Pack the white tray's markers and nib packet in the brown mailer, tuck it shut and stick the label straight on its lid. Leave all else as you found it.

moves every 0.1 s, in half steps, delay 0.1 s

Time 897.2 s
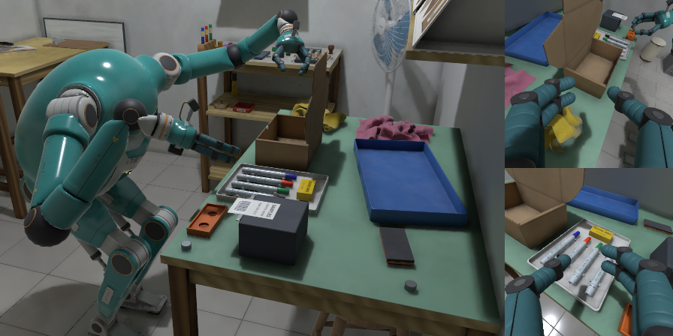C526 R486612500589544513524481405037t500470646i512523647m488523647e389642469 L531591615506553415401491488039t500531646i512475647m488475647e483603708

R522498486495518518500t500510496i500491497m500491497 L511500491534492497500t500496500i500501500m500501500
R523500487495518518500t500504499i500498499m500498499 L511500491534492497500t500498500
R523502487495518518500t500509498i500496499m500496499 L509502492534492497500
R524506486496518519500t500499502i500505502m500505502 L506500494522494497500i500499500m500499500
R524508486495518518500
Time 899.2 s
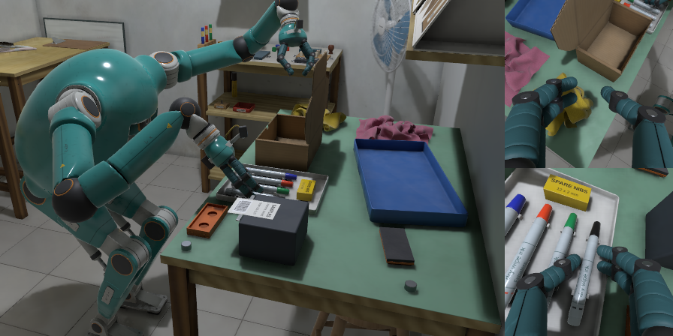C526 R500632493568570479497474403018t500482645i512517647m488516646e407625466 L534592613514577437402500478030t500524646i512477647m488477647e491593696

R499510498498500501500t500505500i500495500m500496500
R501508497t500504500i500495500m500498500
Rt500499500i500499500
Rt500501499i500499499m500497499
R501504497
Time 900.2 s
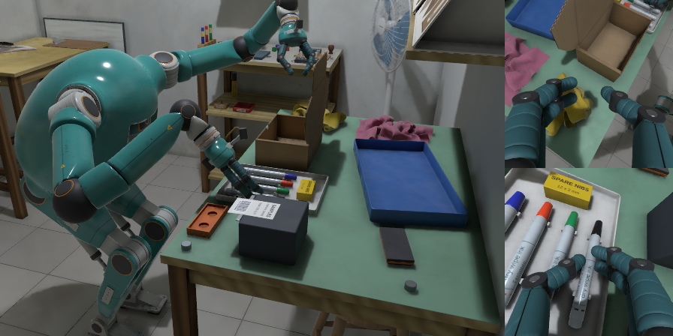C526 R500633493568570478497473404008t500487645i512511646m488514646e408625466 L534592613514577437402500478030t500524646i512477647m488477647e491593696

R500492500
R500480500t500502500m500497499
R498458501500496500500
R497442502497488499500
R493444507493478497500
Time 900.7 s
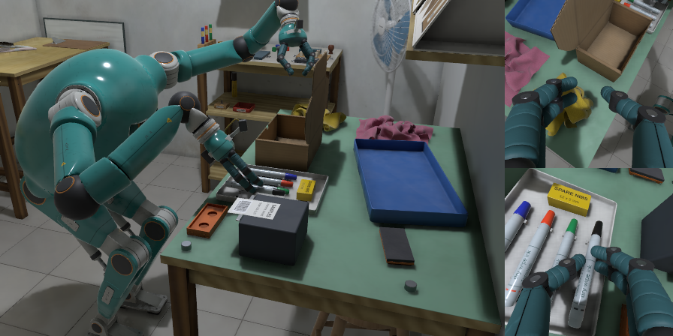C526 R500626493568571480499473404008t500487645i512511645m488514647e409623466 L535592613514577437402500478030t500524646i512477647m488477647e491593696

R489454509491470497500
R492464513489466498500
R494468516489466498500
R500472522489466498500
R505476530489466498500
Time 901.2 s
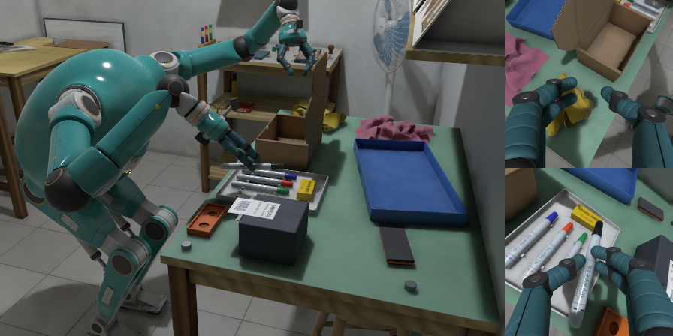C526 R498615498574567496529463412008t500487645i512511645m488514647e406617464 L534592613514577437402500479030t500524646i512477647m488477647e491593696

R514482543489466498500
R522486555489466498500
R527490563491466497500
R531492568491466497500
R532494570489466498500
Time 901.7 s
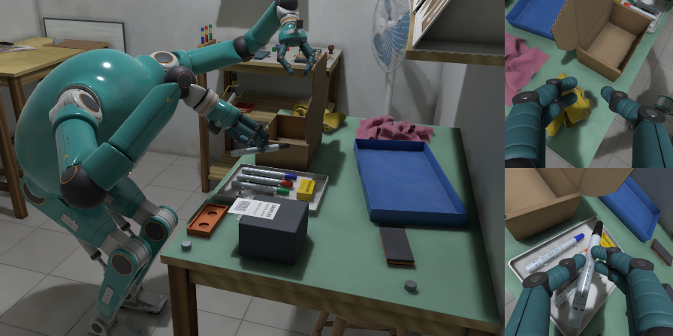C526 R504611511574566511552454428008t500487645i512511645m488514647e413617466 L535592613514577437402500478030t500524646i512477647m488477647e491593696

R535494571488466496500
R535494571489464498500
R535496568491464497500
R538498568491466497500
R540502567489466498500
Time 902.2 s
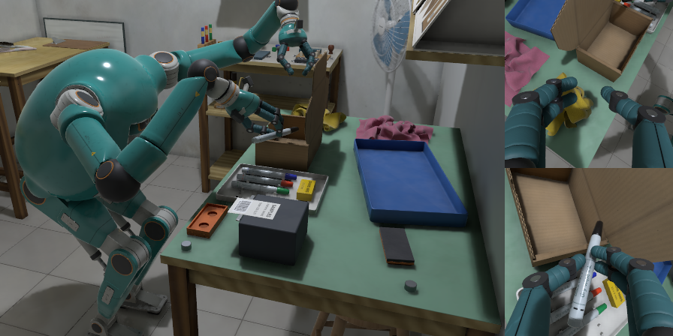C526 R513610531569566528570446454008t500487645i512511645m488514647e429617474 L535592613514577437402500478030t500524646i512477647m488477647e491593696

R543504565488466496500
R545506564488466496500
R545506564491466497500
R546506566491468497500
R546506566489468498500
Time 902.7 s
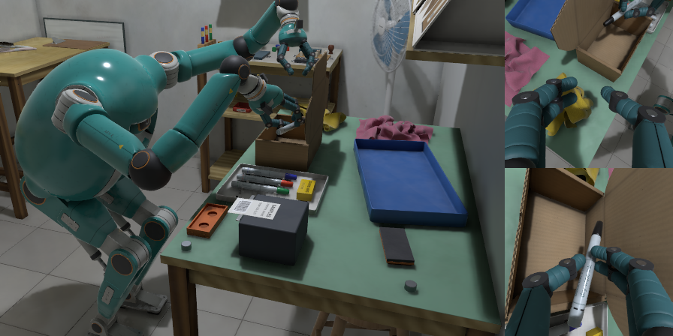C526 R527611551558569543580441487008t500487645i512511645m488514647e447615488 L535592613514577437402500478030t500524646i512477647m488477647e491593696

R542506561489468498500
R525504538493480497500
hold
hold
hold
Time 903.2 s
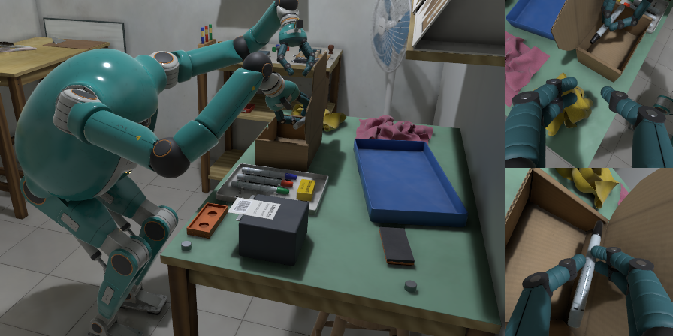C526 R532612560552570548580439503008t500487645i512511645m488514647e453613496 L535592613514577437402500478030t500524646i512477647m488477647e491593696

R503534501
R504568499e486534490
R503582498
R502574499
R500558500
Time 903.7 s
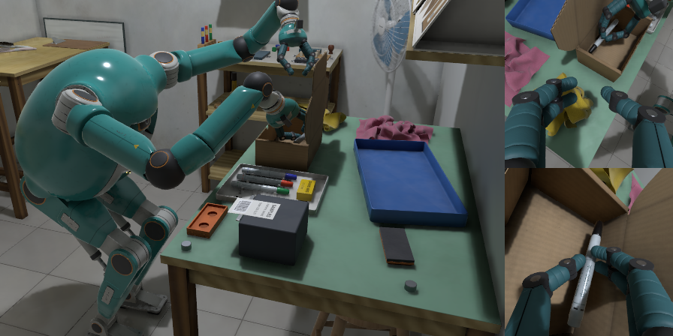C526 R533626560552570548579439502008t500487645i512511645m488514647e450620494 L535592613514577437402500478030t500524646i512477647m488477647e491593696

R500536500
R500516500
hold
R500502500
hold
Rm500497499
Rt500501500m500499500
Rt500499500i500501500m500501500
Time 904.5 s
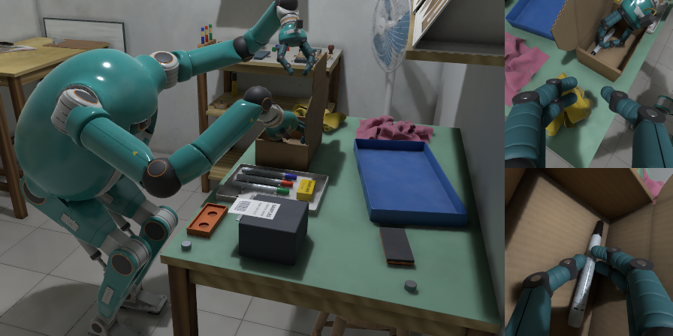C526 R533632560552570548579439502007t500488645i512511646m488514647e448625493 L534592613514577437402500478030t500524646i512477647m488477647e491593696

Rt500497500i500502500m500502500
Rt500495500i500504500m500503500
Rt500494500i500505500m500504499
Rt500489501i500508500m500507499
Rt500487502i500507501m500504500
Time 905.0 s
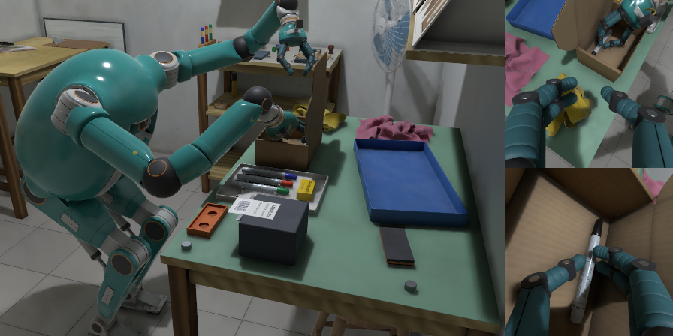C526 R533632560552570548579439502012t500487644i512514646m488517647e448625493 L535592613514577437402500478030t500524646i512477647m488477647e491593696

Rt500486502
Rt500486503i500503501
Rt500486503
R498500501t500486503
R498490501t500486504
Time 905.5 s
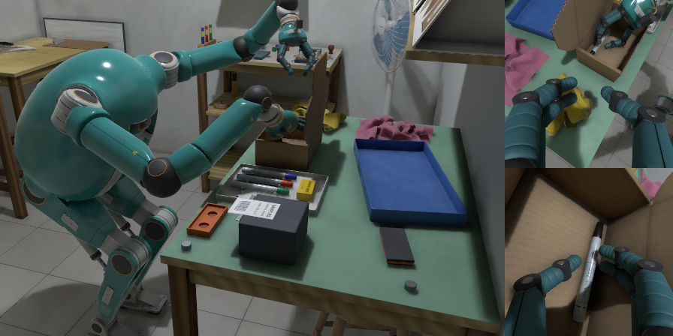C526 R533632560553570548579439502023t500481643i512521647m488521647e448625493 L534592613514577437402500478030t500524646i512477647m488477647e491593696

R500454500t500487503
R498418497501502502500t500490503
R486412483503510501500t500503500
R471432467506520501500t500508499
R462458453508528502500t500510498
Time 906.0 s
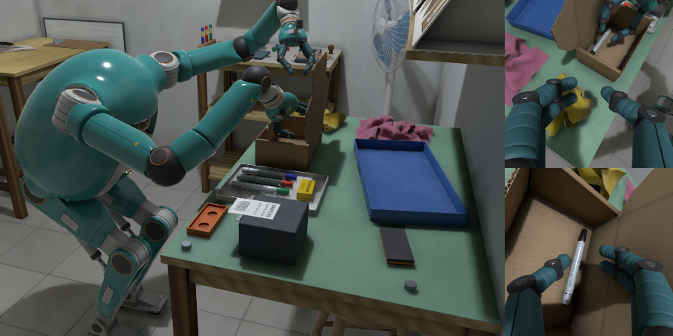C526 R531616557554570546580440497035t500469647i512521647m488521647e449616492 L535592613514577437402500478030t500524646i512477647m488477647e491593696

R457480447511532502500
R455492443512534504500
R455494443512534504500
R458496444511534502500
R461496444511534502500e453498462
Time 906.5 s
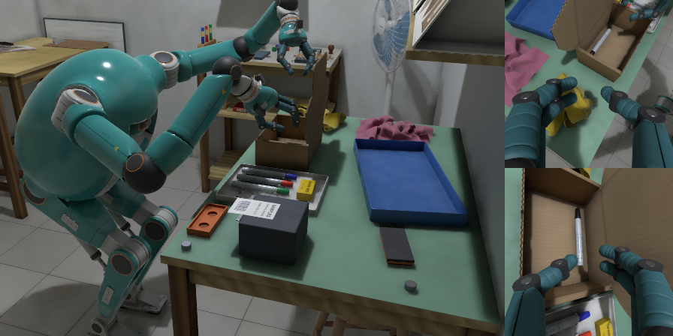C526 R520611543565567536576443469027t500477645i512521647m488521647e440617482 L535592613514577437402500479030t500524646i512477647m488477647e491593696

R462498443511534502500e452496464
R465502444511534502500e456498469
R468504444512534504500
R470506443512534504500
R471506442509532503500
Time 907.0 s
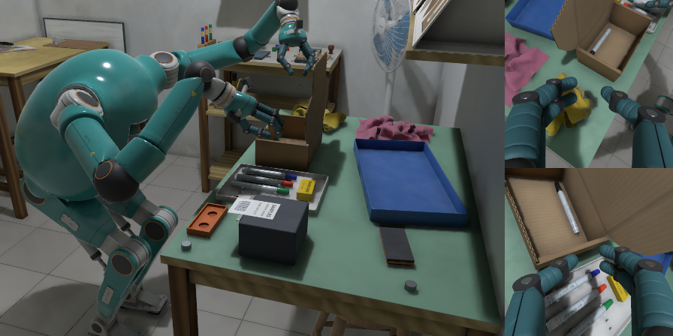C526 R510611526573566519561451438027t500477645i512521647m488521647e424617471 L535592613514577437402500479030t500524646i512477647m488477647e491593696

R471508442509532503500
R472508444511534502500
R476510449511534502500
R483514456509534503500
R490518463509534503500
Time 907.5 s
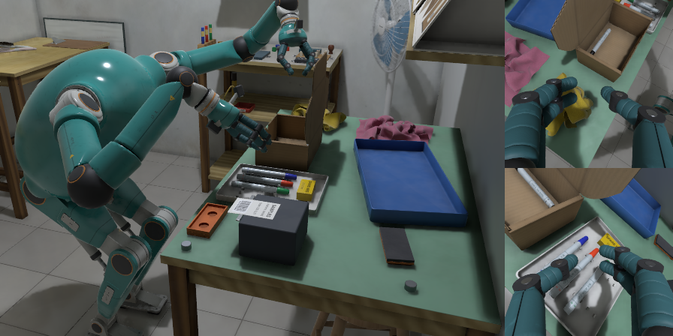C526 R503613512575566504541458419027t500477645i512521647m488521647e415617467 L535592613514577437402500479030t500524646i512477647m488477647e491593696

R496522472511534502500
R500526478512536504500
R507528486512534504500
R509532489509532503500
R509542492507530503500
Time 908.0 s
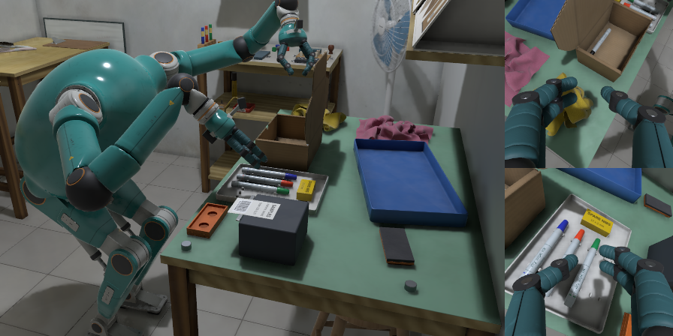C526 R502619504571569487513469406027t500477645i512521647m488521647e416619467 L535592613514577437402500478030t500524646i512477647m488477647e491593696

R507544493506524501500
R504530495504512499500
hold
R501500502500500500500
hold
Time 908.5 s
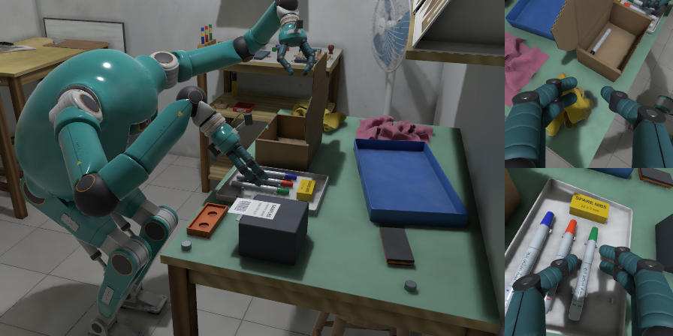C526 R503628502568570479497474404027t500477645i512521647m488521647e418623469 L534592613514577437402500478030t500524646i512477647m488477647e491593696

R500502500t500504500i500496500m500496500
R501510497t500505500i500495500m500495500
R501520497i500495500m500495500
R502526499t500505500i500495500m500495500
R500526500t500505500i500495500m500495500
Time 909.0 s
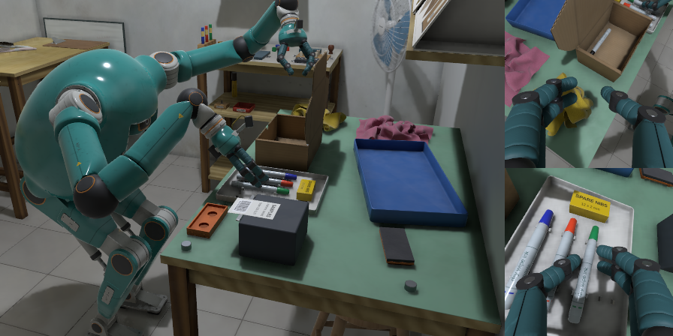C526 R504630502568570478497474404019t500481645i512517647m488517647e417625469 L535592613514577437402500478030t500524646i512477647m488477647e491593696

R500516500i500495500m500495500
Rt500505500i500495500m500495500
Rt500501499i500499499m500498499
Rt500502499i500499499m500497498
Rt500504499i500497499m500494498
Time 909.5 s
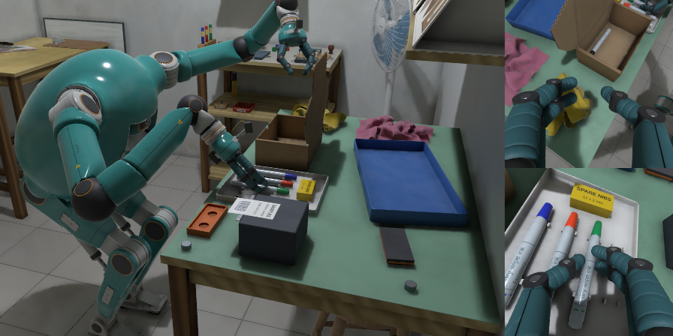C526 R504633502568570478497474404009t500487645i512511647m488514647e416626469 L534592613514577437402500478030t500524646i512477647m488477647e491593696

R500502500
Rm500495499
R500500500t500503499m500495499
Re499492498
R500492500t500502499i500498499
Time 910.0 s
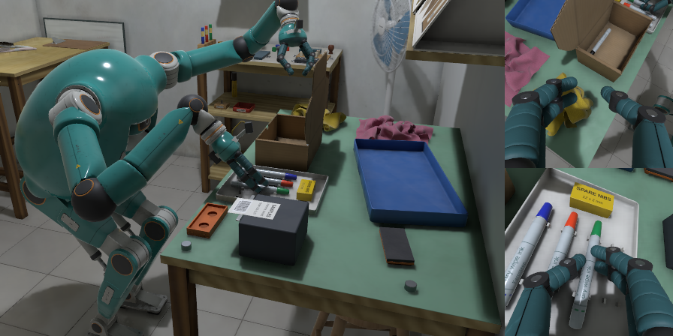C526 R504633502568570478497473404008t500488645i512511646m488514647e416626469 L534592613514577437402500478030t500524646i512477647m488477647e491593696

R500480500
R498460501500496500500
R497444502498488501500
R493444504499478503500
R491452508499470503500
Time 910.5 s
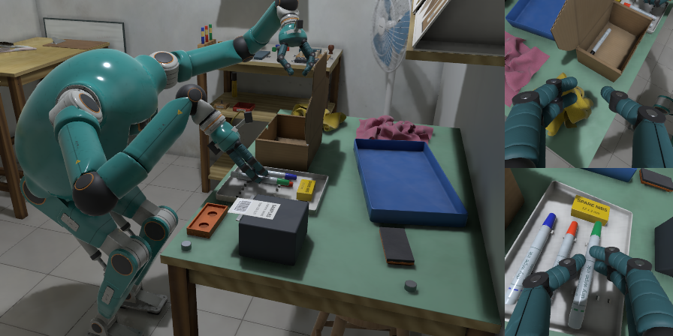C526 R503625502568571481501473404007t500487645i512509645m488513647e418621469 L535592613514577437402500478030t500524646i512477647m488477647e491593696

R492460513498466501500
R494466516498464501500
R499470520498464501500
R504474528498464501500
R514482539498464501500
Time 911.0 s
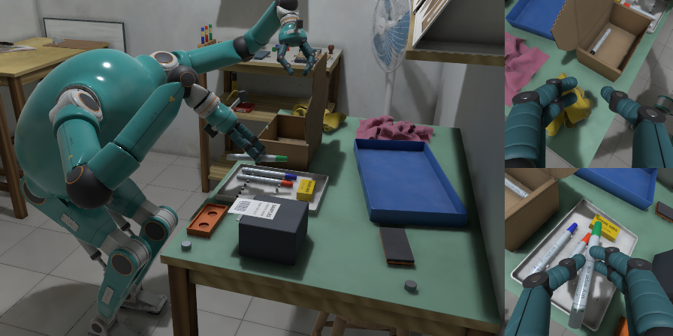C526 R502614507570572502531472409007t500487645i512509645m488513647e416617467 L534592613514577437402500478030t500524646i512477647m488477647e491593696

R520486544499464503500
R524490551498464504500
R528492556497466502500
R529494558498466501500
R530494559498464501500
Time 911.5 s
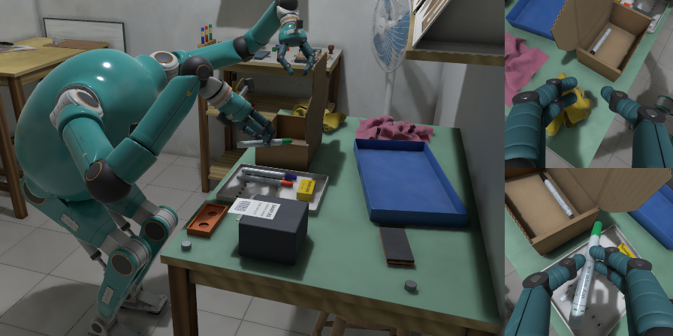C526 R507610520563574523560471426007t500487645i512509645m488513647e426616472 L535592613514577437402500478030t500524646i512477647m488477647e491593696

R530494559498464501500
R530496559498464501500
R530500559498466501500
R529502558498466501500
R530502559498464501500
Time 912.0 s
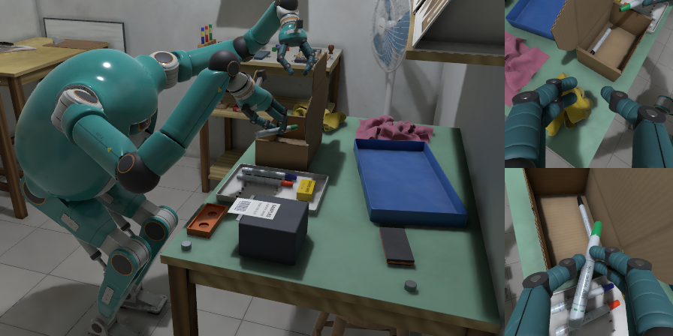C526 R515609537551575542582471451007t500487645i512509645m488513647e440615481 L535592613514577437402500478030t500524646i512477647m488477647e491593696

R528504561498464501500
R528506561498466501500
R528508561497466502500
R530506559497466502500
R528506556498468501500
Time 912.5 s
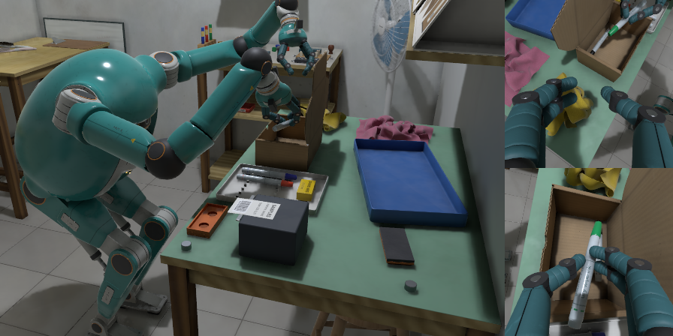C526 R522611554533577555594473482007t500487645i512509645m488513647e452612495 L535592613514577437402500478030t500524646i512477647m488477647e491593696

R516504535500480500500
R505500511500494500500
R500500500
hold
hold
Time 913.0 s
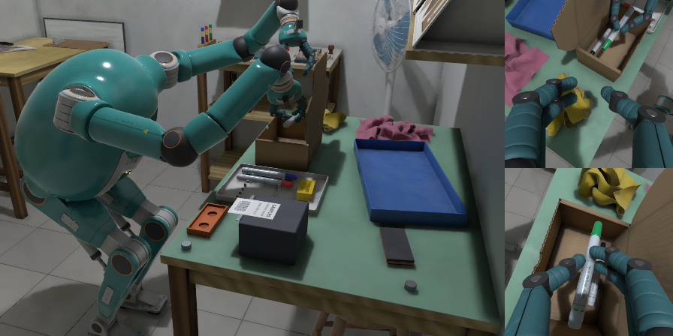C526 R526611562524578558596473497007t500487645i512509645m488513647e458610502 L534592613514577437402500479030t500524646i512477647m488477647e491593696

hold
R502534499
R504568499
R503582498
R500574500
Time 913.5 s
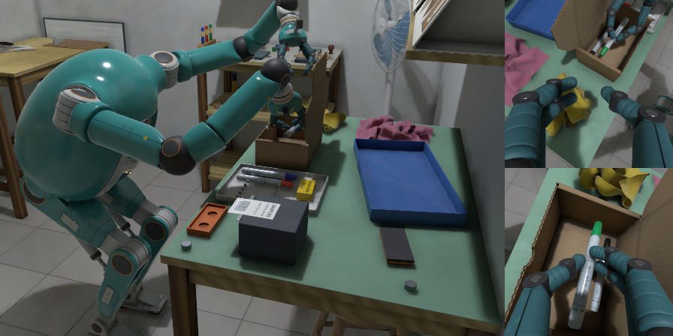C526 R527621562524578558596473496007t500487645i512509645m488513647e457615502 L535592613514577437402500478030t500524646i512477647m488477647e491593696

R500556500
R500536500e493514493
R500516500
hold
hold
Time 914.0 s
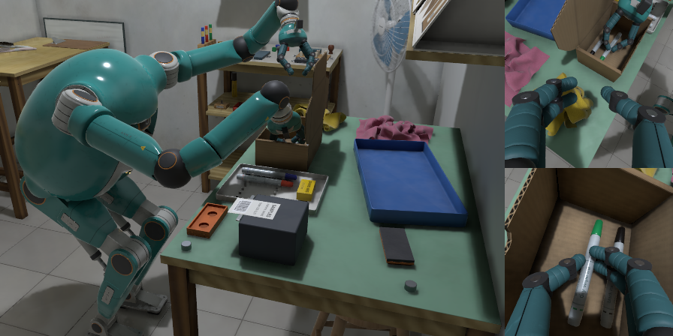C526 R526632562524577559596473496007t500487645i512509645m488513647e454622500 L535592613514577437402500478030t500524646i512477647m488477647e491593696

Rm500497499
Rt500501500m500499500
Rt500499500i500501500m500501500
Rt500498500i500502500m500502500
Rt500496500i500504500m500504500
Rt500495500i500505500m500505500
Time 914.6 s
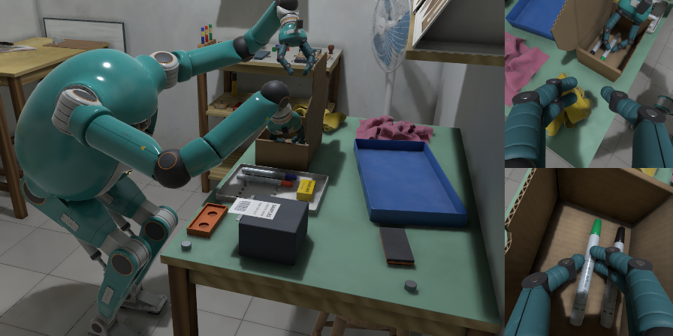C526 R526632562524578559596473496009t500486646i512510645m488514647e454622500 L535592613514577437402500478030t500524646i512477647m488477647e491593696

Rt500492500i500510501m500507500
Ri500509501m500506499
Ri500507501m500504499
hold
Ri500502500
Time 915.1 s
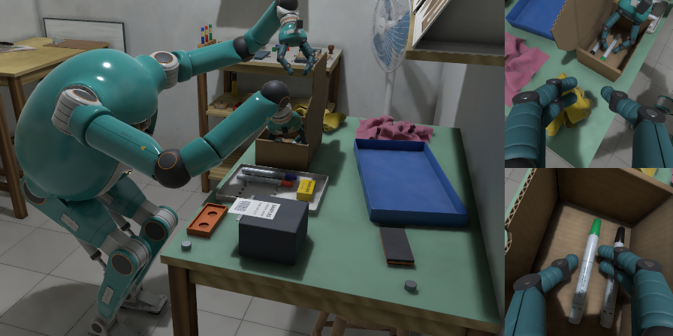C526 R526632562524578559596473496027t500477646i512520646m488522647e454622500 L535592613514577437402500478030t500524646i512477647m488477647e491593696

R500494500
R500482500
R500448500m500499500
R498418497500502500500
R490414485500512500500
R483432468502522499500
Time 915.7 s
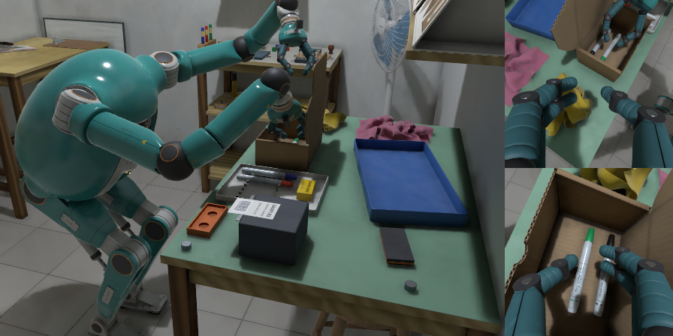C526 R526619561525577558596473495027t500477646i512521646m488521646e456614500 L535592613514577437402500478030t500524646i512477647m488477647e491593696

R477458455502528499500
R474482450502534499500
R472494451503534498500
R471494449503534498500
R473494448502534499500
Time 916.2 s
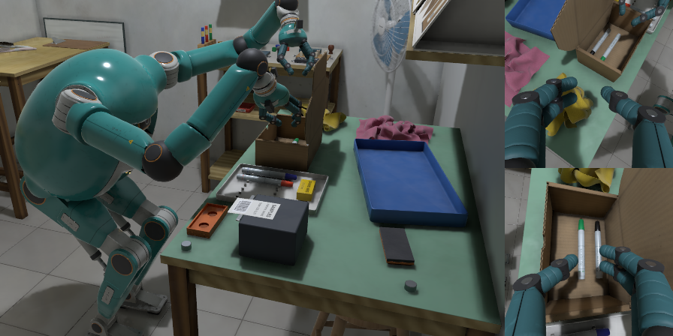C526 R521611550540576551591472469027t500477646i512521646m488521646e449614490 L535592613514577437402500479030t500524646i512477647m488477647e491593696

R474496450502536499500
R474500453502536499500
R474502453502534499500
R474502453502534499500
R474504453502534499500
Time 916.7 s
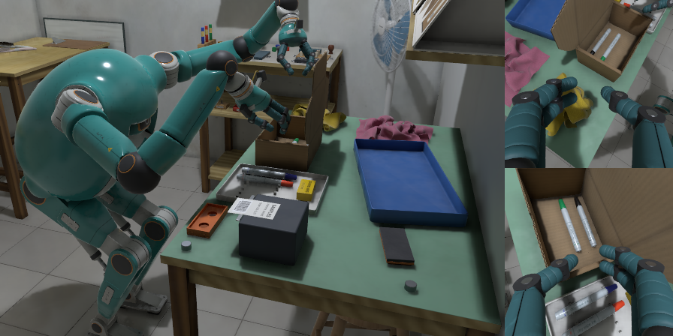C526 R513610536557575535575471440027t500477646i512521646m488521646e437616479 L535592613514577437402500479030t500524646i512477647m488477647e491593696

R474506453502534499500
R475508454502534499500
R476510456502536496500
R481512460502536496500
R486514464502534499500
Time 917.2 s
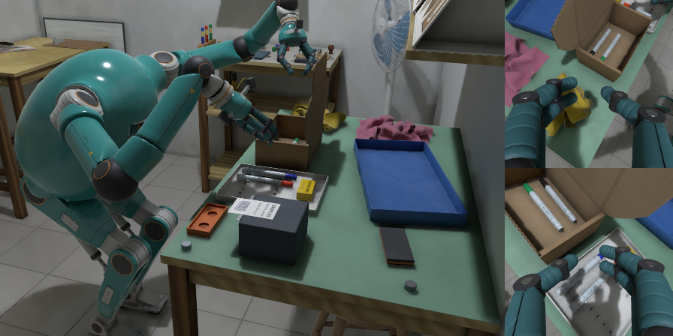C526 R507612522567573516551471419027t500477646i512521646m488521646e427616472 L535592613514577437402500479030t500524646i512477647m488477647e491593696

R490518471502534499500
R496524476502536499500
R502526482502536499500
R506528487502534499500e512504507
R508532490502534499500e517506511
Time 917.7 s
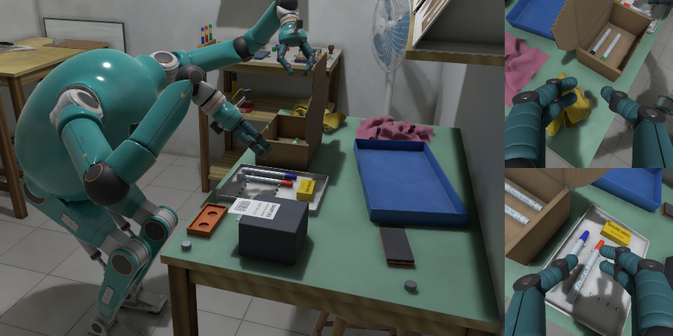C526 R505617514570571494520473406027t500477646i512521646m488521646e424618471 L534592613514577437402500478030t500524646i512477647m488477647e491593696

R509542492502530499500
R508546494499522498500
R502532496500512500500
hold
R500500500
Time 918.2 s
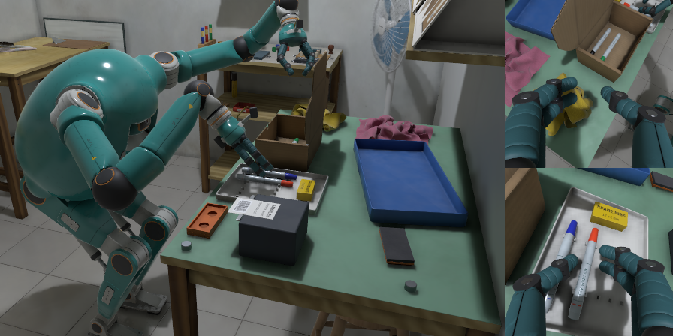C526 R506627512567571479497474404027t500477646i512521646m488521646e426622473 L535592613514577437402500478030t500524646i512477647m488477647e491593696

hold
R500502500t500504500i500496500m500496500
R502512499t500505500m500495500
R503522498t500505500i500496500
R502528499t500505500i500496500m500495500
R500526500t500505500i500496500m500495500
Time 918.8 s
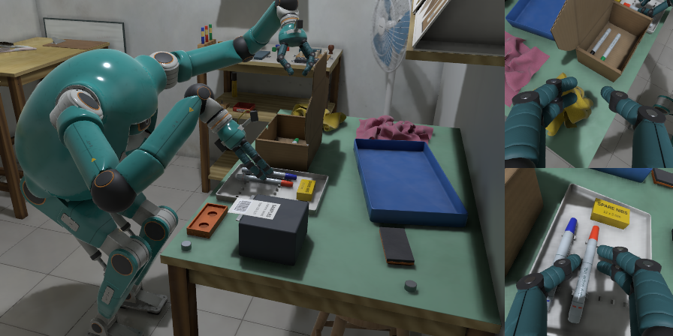C526 R507630512567571479497474404019t500481646i512518646m488517646e426623473 L535592613514577437402500478030t500524646i512477647m488477647e491593696

R500516500t500505500i500496500m500495500
Rt500504500i500496500m500495500
R500506500i500496500m500500499
Ri500499500m500498499
Rt500503498i500499499m500496498
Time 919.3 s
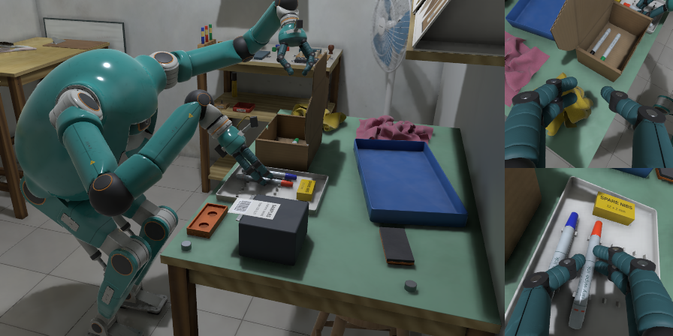C526 R507633512568570479497474404009t500487646i512513646m488514647e425625473 L534592613514577437402500478030t500524646i512477647m488477647e491593696

R501504497t500502499
R501502497t500503499i500499499m500494499
Rm500495499
R500500500
R500492500
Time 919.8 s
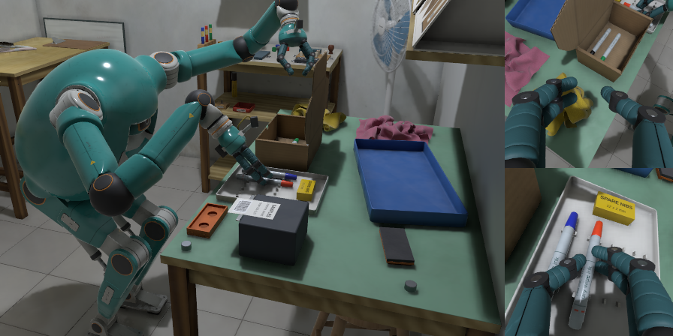C526 R507633512567571479497474404008t500488645i512511645m488514647e425625473 L534592613514577437402500478030t500524646i512477647m488477647e491593696

R500480500t500502499
R498460501499496498500
R496444505497488499500e507466496
R493444507496478501500e496464491
R491452508496470501500
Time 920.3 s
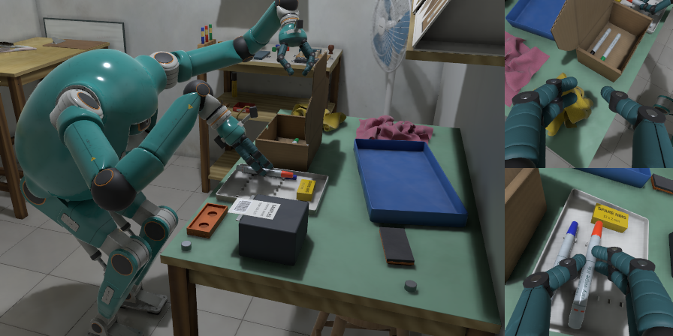C526 R506625512568570481501473404008t500488645i512511645m488514647e426621473 L535592613514577437402500478030t500524646i512477647m488477647e491593696

R491462511494466499500
R493468514494466499500
R499472520493464500500
R505476526493464500500
R511482531494466499500
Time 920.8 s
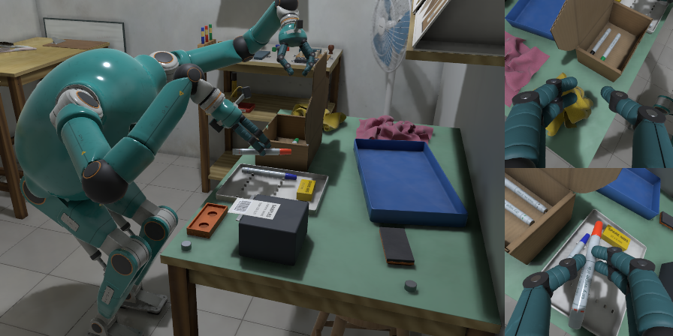C526 R505614516572570499530467411008t500488645i512511645m488514647e423615470 L534592613514577437402500479030t500524646i512477647m488477647e491593696

R516484535496466501500
R520488542496464501500
R523492545494464499500
R525494546493466500500
R526494547493466500500
